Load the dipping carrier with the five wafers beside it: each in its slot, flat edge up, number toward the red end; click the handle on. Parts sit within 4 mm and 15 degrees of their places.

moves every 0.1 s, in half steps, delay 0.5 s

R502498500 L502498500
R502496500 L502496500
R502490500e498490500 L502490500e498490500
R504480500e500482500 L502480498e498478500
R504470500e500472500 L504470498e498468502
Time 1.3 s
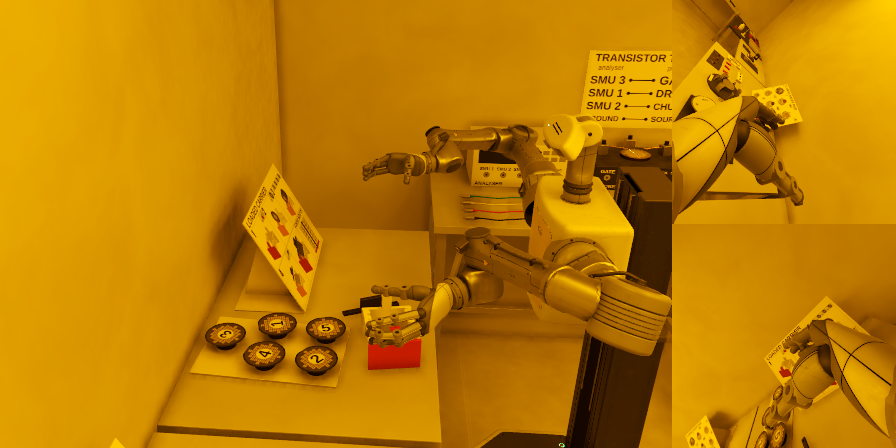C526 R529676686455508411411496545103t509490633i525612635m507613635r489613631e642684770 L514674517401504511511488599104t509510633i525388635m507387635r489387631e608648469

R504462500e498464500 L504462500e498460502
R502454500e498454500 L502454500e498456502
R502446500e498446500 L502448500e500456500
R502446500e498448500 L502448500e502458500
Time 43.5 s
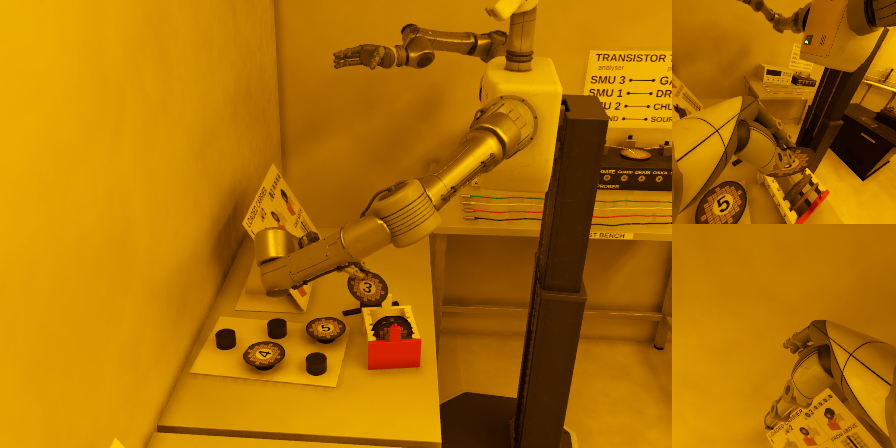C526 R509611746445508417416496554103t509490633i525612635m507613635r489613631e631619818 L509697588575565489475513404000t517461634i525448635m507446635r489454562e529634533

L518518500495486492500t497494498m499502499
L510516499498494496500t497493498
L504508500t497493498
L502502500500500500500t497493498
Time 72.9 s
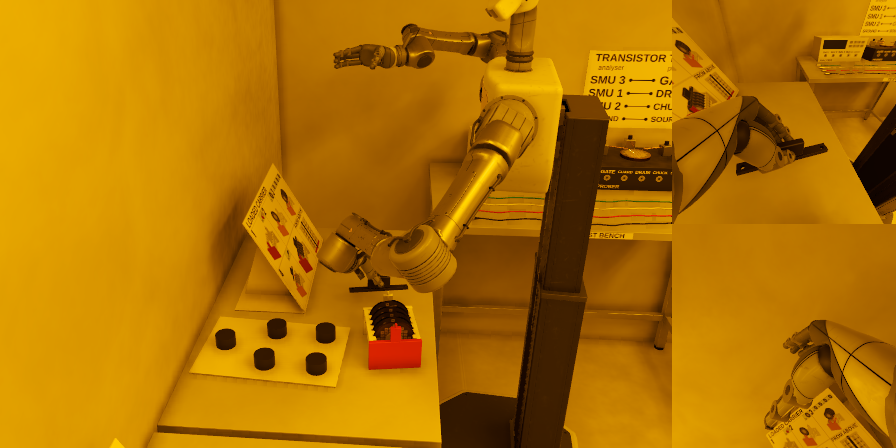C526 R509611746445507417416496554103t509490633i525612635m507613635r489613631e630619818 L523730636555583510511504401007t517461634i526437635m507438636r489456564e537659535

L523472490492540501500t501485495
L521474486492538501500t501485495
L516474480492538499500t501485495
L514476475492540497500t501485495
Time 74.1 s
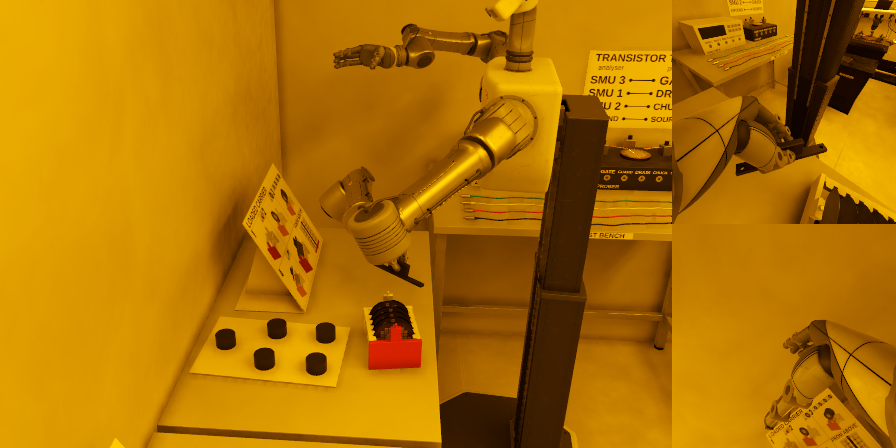C526 R509611746445507417416496554103t509490633i525612635m507613635r489613631e630619818 L534714626534582455431489428007t517461634i526437635m507438635r489454560e518652550

L488488429501538486500t501485495e490458495
L486490427503536486500t501485495e486444495
L483496425503534486500t501485495e488444495
L484504431503532488500t501485495e490452497
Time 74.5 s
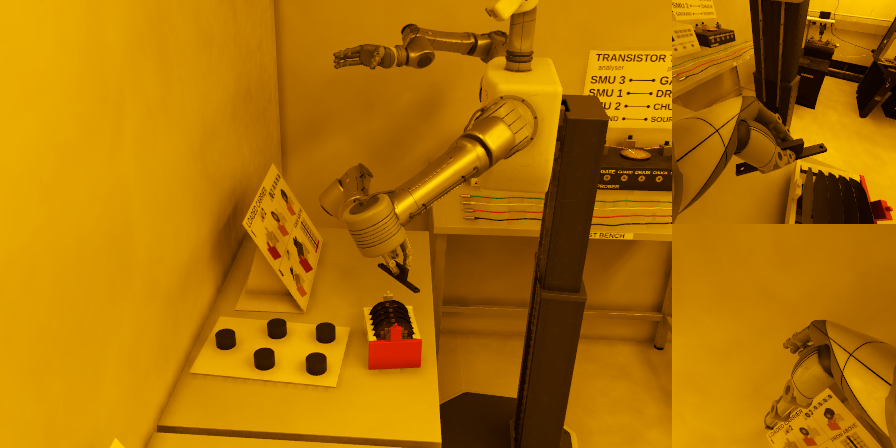C526 R509611746445507417416496554103t509490633i525612635m507613635r489613631e630619818 L533711615525579444413492451007t517461634i526437635m507438635r489454560e515649551

L488514451503522492500t501486495e494476501
L494520472502510496500t501486495
L499514488500504498500t501485495
L502506496t501485495
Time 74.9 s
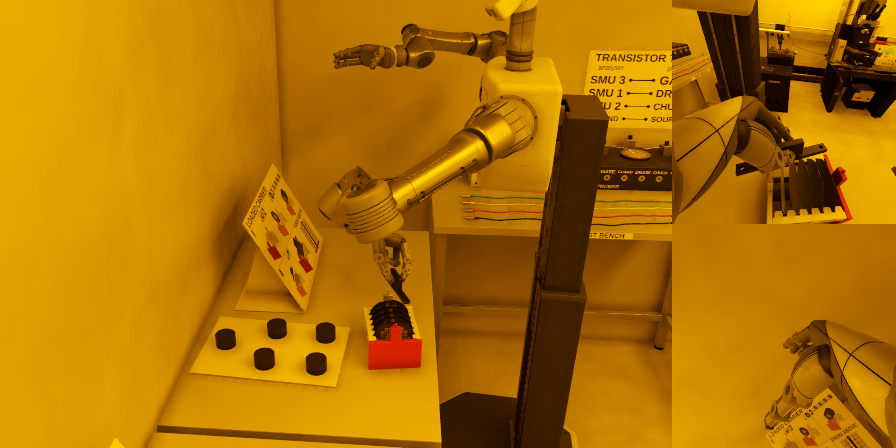C526 R509611746445507417416496554103t509490633i525612635m507613635r489613631e630619818 L530709602517578440404500473007t517461634i526437635m507438635r489454560e513641550

Lt501485495
Lt501485495
Lt501485495
L504504498500504500500t501485495
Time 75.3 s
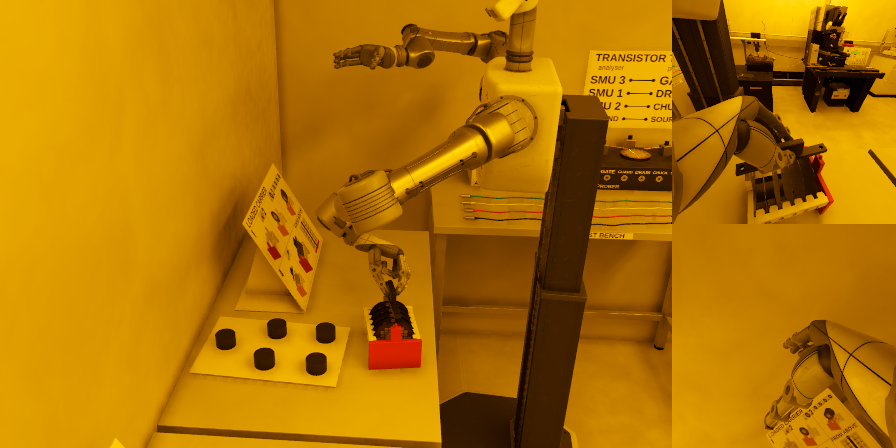C526 R509611746445508417416496554103t509490633i525612635m507613635r489613631e630619818 L527712591513578439401508489007t517461634i526437635m507438635r489454560e513635549

L506508495498508502500t501485495e491496511
L506510495498508502500t501486495e485492517
L506508497498508502500t501486495e487494515
L504508500t501485495e491502513
L502508502500502500500t501485496
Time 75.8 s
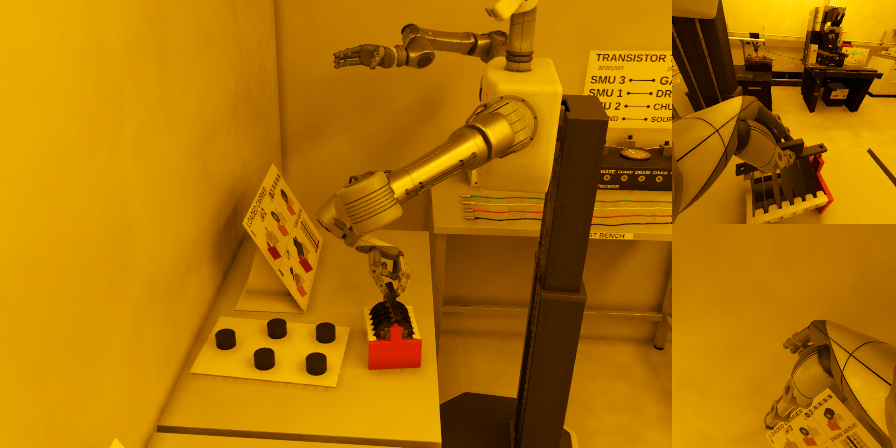C526 R509611746445508417416496554103t509490633i525612635m507613635r489613631e630619818 L527712591512578438401508490007t517461634i526437635m507438635r489454560e513636549

L500506498t500485496
L498504496t500486496
L499504494t500486495
L501504492t500486495i498507498
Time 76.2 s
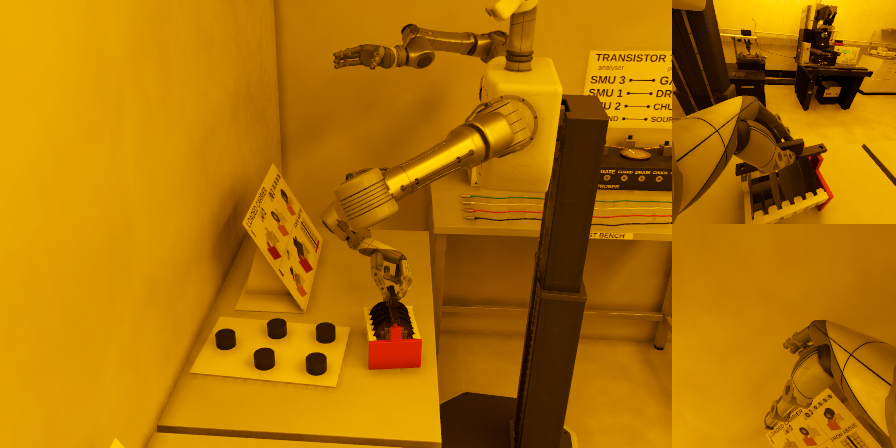C526 R509611746445508417416496554103t509490633i525612635m507613635r489613631e630619818 L528714590508577437400507495007t517461634i526437635m507438635r489454560e511635551

L505506492t500486495
L507506493t500486496
L508504499t500486495
L506500503t500485495
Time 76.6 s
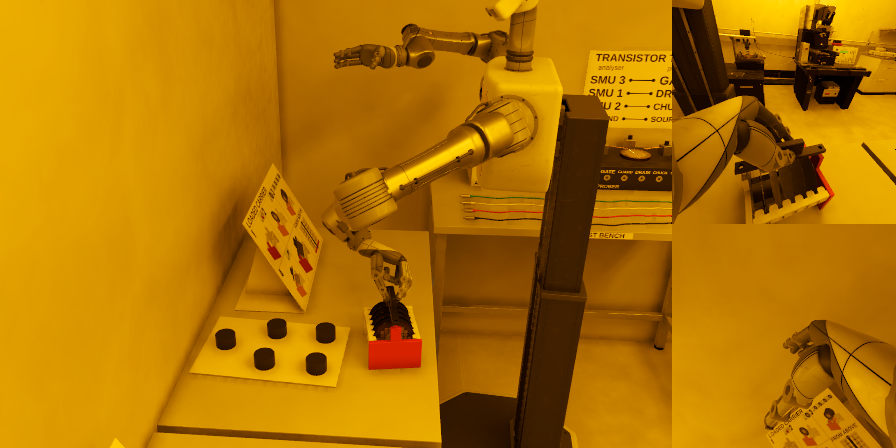C526 R509611746445507417416496554103t509490633i525612635m507613635r489613631e630619818 L527715590508577436400507496007t517461635i526437635m507438635r489454560e510635552

L502500504t500485495
L498500500t500485495
L496500498t500485495
Lt500485495
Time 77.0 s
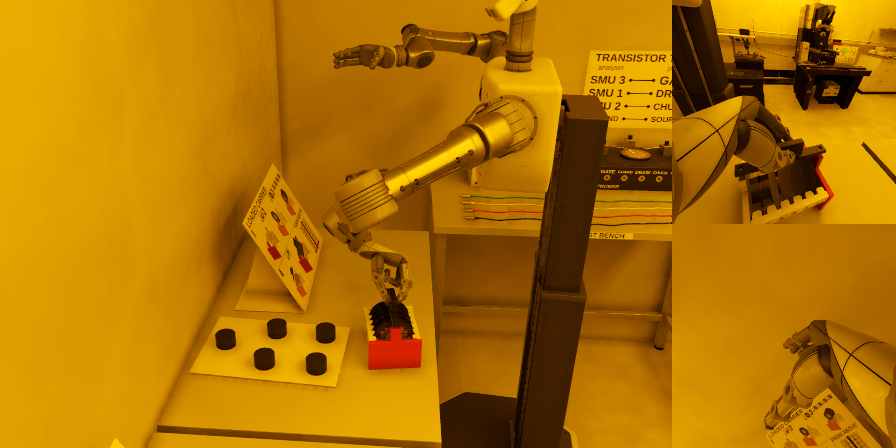C526 R509611746445507417416496554103t509490633i525612635m507613635r489613631e630619818 L528716590507577437400507496007t517461634i525437635m507439635r489454560e511636552

L500500498t500485495
L502500496t500485495
L504502496t500485495
L506502497t500485495
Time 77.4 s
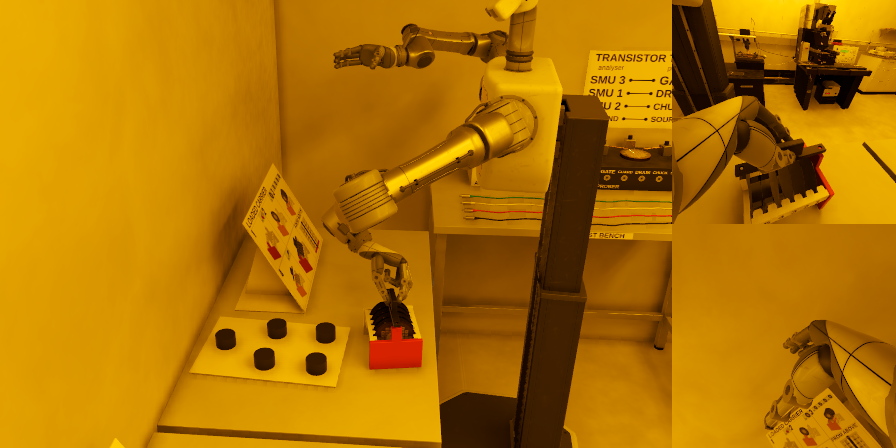C526 R509611746445507417416496554103t509490633i525612635m507613635r489613631e630619818 L528716590508577437400507496007t517461635i525437635m507439635r489454560e510636552

L504502500t500485495
L502504500t500485495
Lt500485495
Lt499486495
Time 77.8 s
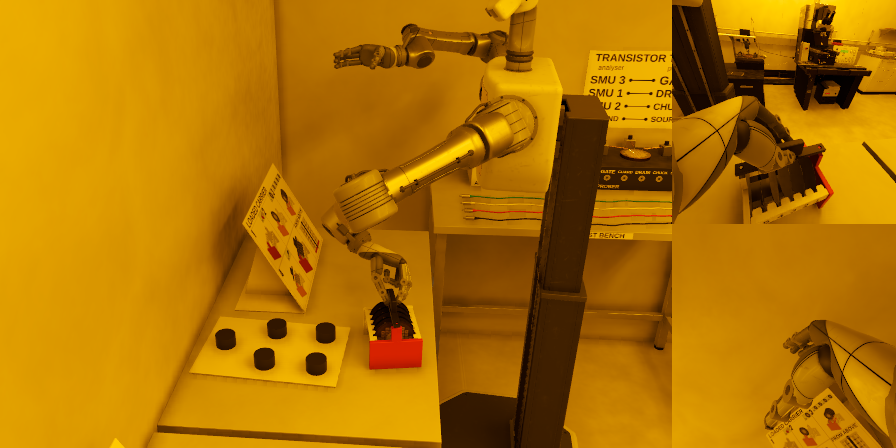C526 R509611746445507417416496554103t509490633i525612635m507613635r489613631e630619818 L528716590508577437400507496007t517461635i525437635m507438635r489454560e510636552

Lt499485495
Lt499485495
Lt500481493i499509497m499509496r500500501
L502504498t502468486i498515494m499515492
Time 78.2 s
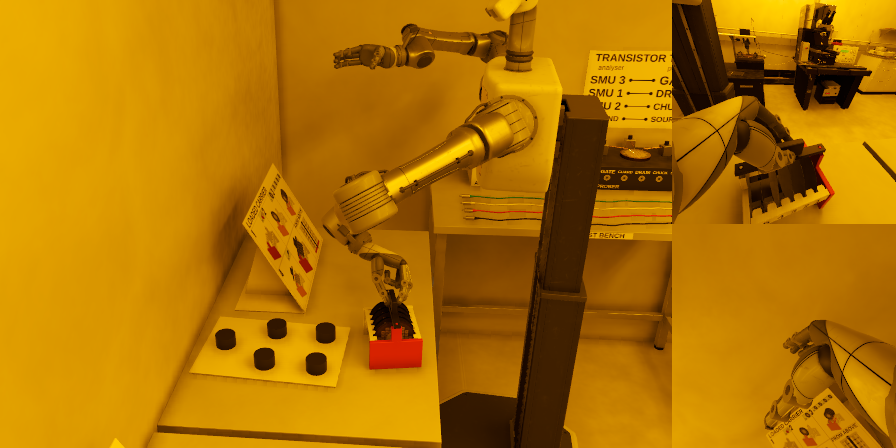C526 R509611746445508417416496554103t509490633i525612635m507613635r489613631e630619818 L528717590508577437400507496007t517461634i525437635m507438635r489454560e510637552

L502508498t504458477i496521490m499521488
L502514498t504458477
L502520500t504459478
L502526500t506458477m500520490
L502530500t506459477r500500499
L502530498t506459477
L504526498t506459477
L504516498t505459477m498521489
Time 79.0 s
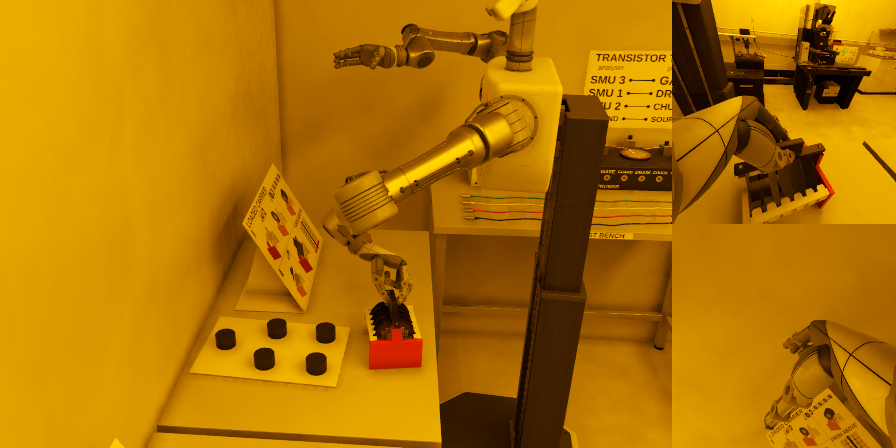C526 R509611746445507417416496554103t509490633i525612635m507613635r489613631e630619818 L528718590507577436400507497005t517460634i520438635m505439634r489454561e510637552

L504506498t505459477
L504504498t506459477
Lt506459477
Lt506459477
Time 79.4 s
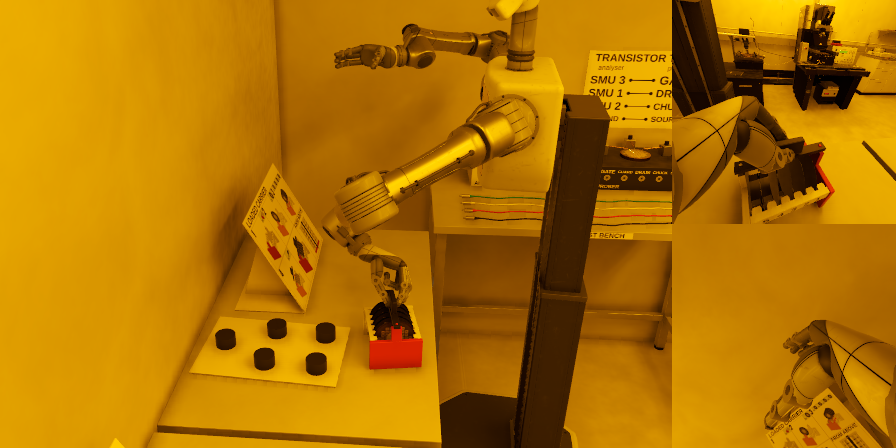C526 R509611747445507417416496554103t509490633i525612635m507613635r489613631e630619818 L528718590507576436400507497005t517459634i519438635m507438634r489454560e510638553

Lt506459477
Lt506459477
Lt504468484i502517493m498516492
L502504498t501489496i501505498m499506498
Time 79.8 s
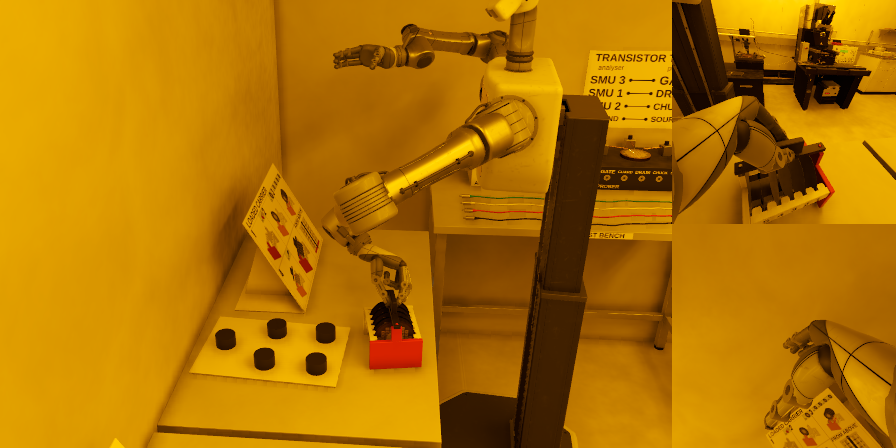C526 R509611746445508417416496554103t509490633i525612635m507613635r489613631e630619818 L528718590508577436400507497005t517459634i519438635m507438634r489454560e510638552

L502500498t500501500i499500500m501500500
Li499500500m502499500
Li499499500
Lt500500499m500499500
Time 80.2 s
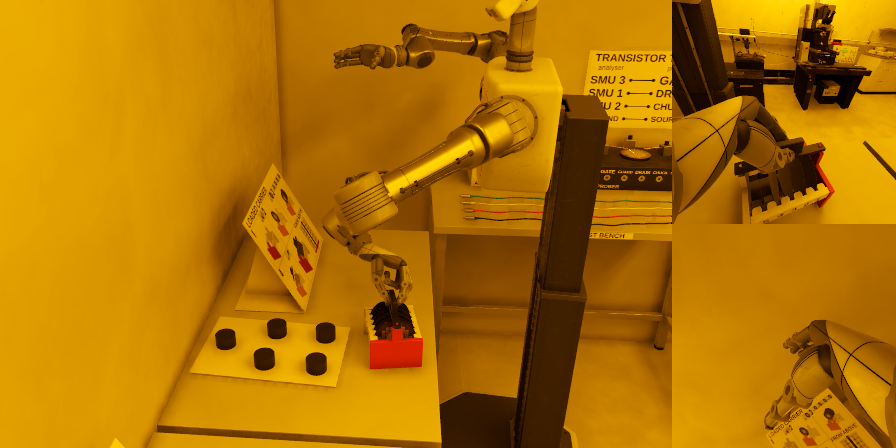C526 R509611747445507417416496554103t509490633i525612635m507613635r489613631e630619818 L528718590508577436400507497005t517459634i520438635m507438635r489454560e510638552

L502498498t500502500i499497500m500498500
L500486502t499508500i500493500m500494500r500501503
L501470510t498513500i502489500m500491500r500501506
L500446520i502488500m500490500r500501507
L498426526t499506500i504492500r500501506e481454516
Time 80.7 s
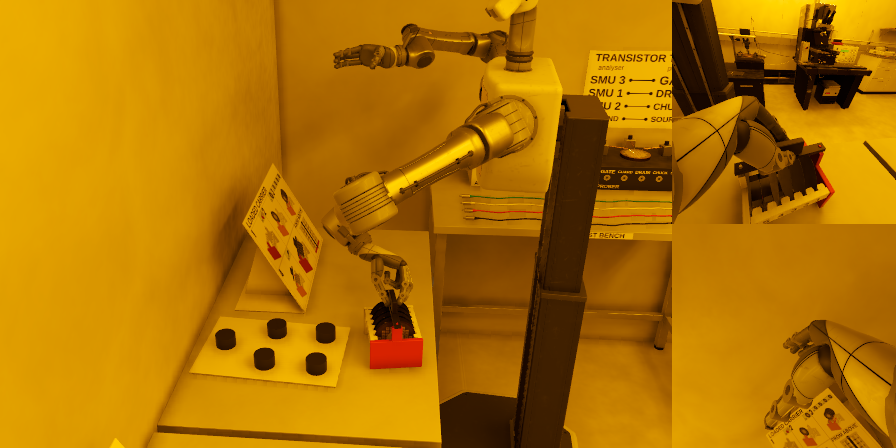C526 R509611746445507417416496554103t509490633i525612635m507613635r489613631e630619818 L528718590508577437400507496009t517462634i520436635m507436635r489454560e510638552

L497410534r500501505e470426529
L496408541i503500500r500501504e471426531
L497422534i502502500e479444530
L498444524e487468517
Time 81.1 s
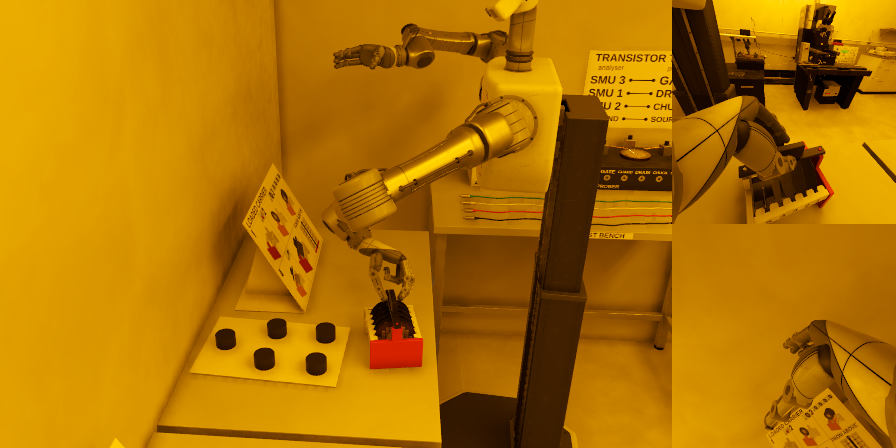C526 R509611746445508417416496554103t509490633i525612635m507613635r489613631e630619818 L528713592507577437400507496027t515471634i521428635m507428635r489455564e510636552

L501470510e493484509
Le496494504
hold
hold
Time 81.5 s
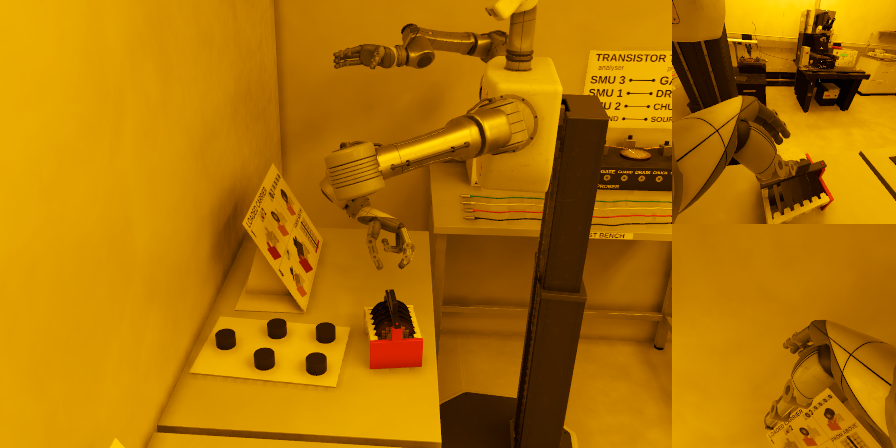C526 R509611746445507417416496554103t509490633i525612635m507613635r489613631e630619818 L527697599507577437400506497036t514475634i524422635m507424635r489456570e505623557

hold
hold
hold
hold
